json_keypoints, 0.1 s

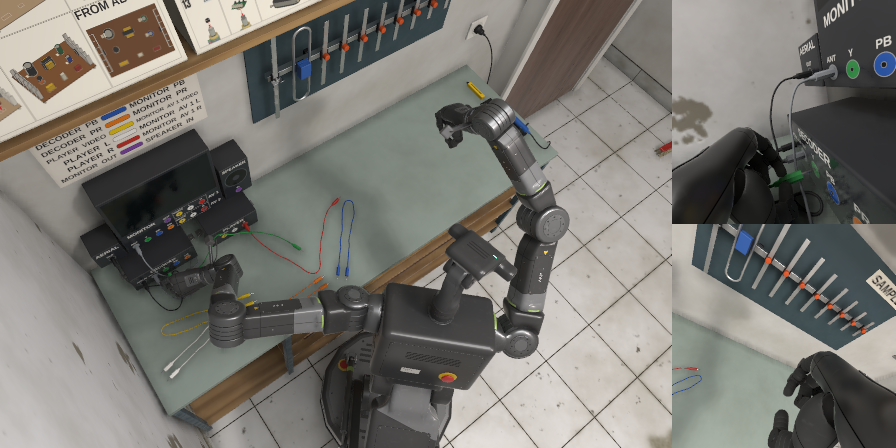R 500 58 527, 0 0 -100, 87 50 0, 8, tips 18 31 106, 18 64 108, 7 43 74, -10 40 66, -22 39 60. L 151 801 28, 10 61 -79, 63 -65 -42, 1, tips 18 -35 106, 19 -56 108, 7 -45 63, -10 -43 57, -22 -41 51. Base. Camera -344 288 1604, 45 1 -89, 15 -99 6
{"right": {"points": [500.5, 58.4, 647.2, 488.4, 51.4, 527.2, 512.6, 65.3, 527.2], "thumb": [17.5, 30.6, 106.2], "index": [18.0, 63.8, 108.0], "middle": [6.6, 43.3, 74.3], "ring": [-9.9, 40.1, 66.4], "little": [-21.6, 39.0, 59.9]}, "left": {"points": [138.7, 727.8, 122.7, 157.4, 794.4, 24.1, 144.4, 807.8, 32.8], "thumb": [18.2, -34.9, 106.0], "index": [18.5, -56.4, 107.9], "middle": [6.8, -44.7, 63.4], "ring": [-9.7, -43.0, 56.8], "little": [-21.6, -41.5, 51.3]}, "base": [0.0, 0.0, 0.000]}

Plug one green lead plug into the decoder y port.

{"right": {"points": [500.6, 58.7, 647.1, 488.3, 51.5, 527.2, 512.9, 65.7, 527.1], "thumb": [17.6, 30.9, 105.9], "index": [18.1, 63.9, 108.1], "middle": [6.6, 43.3, 74.5], "ring": [-9.9, 40.2, 66.5], "little": [-21.3, 39.1, 59.5]}, "left": {"points": [141.4, 731.1, 119.5, 158.9, 799.1, 21.6, 145.9, 811.7, 30.1], "thumb": [18.5, -39.4, 104.2], "index": [19.5, -51.5, 105.4], "middle": [6.8, -44.7, 63.5], "ring": [-9.8, -43.0, 56.8], "little": [-21.1, -41.1, 51.7]}}
